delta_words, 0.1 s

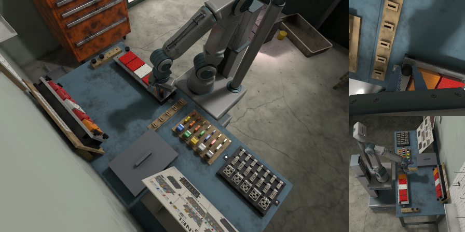R -22 795 541, 1 100 0, -92 1 39, 23. Base. Camera 873, 4 88 47, 100 -5 0

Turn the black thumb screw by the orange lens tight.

R left 1 up 1 away 2 cw 14 close 12 B500500500
